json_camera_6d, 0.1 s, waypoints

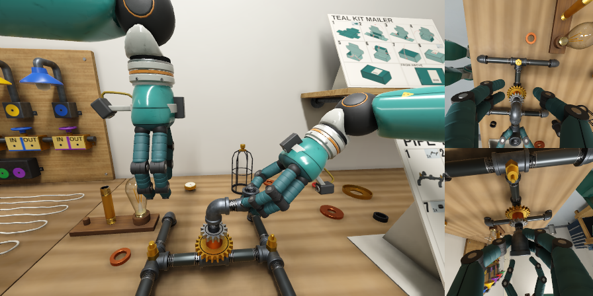R 51 93 302, -76 64 7, 7 19 -98, 15, tips 0 -18 145, 12 13 146, -12 16 147. L -99 53 278, 0 97 25, -9 -25 96, 46, tips 0 32 145, 12 -31 146, -12 -31 147. Base. Head 14 15. Camera 314, 0 -97 -25
{"right": {"position": [0.051, 0.093, 0.302], "rotation": [0.641, 0.744, 0.190, 0.070, 0.190, -0.979], "gripper": 0.015, "thumb": [0.000, -0.018, 0.145], "index": [0.012, 0.013, 0.146], "middle": [-0.012, 0.016, 0.147]}, "left": {"position": [-0.099, 0.053, 0.278], "rotation": [-0.996, 0.022, -0.087, -0.090, -0.253, 0.963], "gripper": 0.046, "thumb": [0.000, 0.032, 0.145], "index": [0.012, -0.031, 0.146], "middle": [-0.012, -0.031, 0.147]}, "base": [0.000, 0.000, 0.000], "head": [0.250, 0.254]}

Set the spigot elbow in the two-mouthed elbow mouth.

{"right": {"position": [0.052, 0.095, 0.300], "rotation": [0.639, 0.746, 0.190, 0.069, 0.190, -0.979], "gripper": 0.000, "thumb": [0.000, 0.003, 0.136], "index": [0.012, -0.001, 0.140], "middle": [-0.012, -0.001, 0.139]}, "left": {"position": [-0.099, 0.053, 0.278], "rotation": [-0.996, 0.022, -0.087, -0.090, -0.252, 0.964], "gripper": 0.046, "thumb": [0.000, 0.032, 0.145], "index": [0.012, -0.031, 0.146], "middle": [-0.012, -0.031, 0.147]}, "base": [0.000, 0.000, 0.000], "head": [0.250, 0.254]}
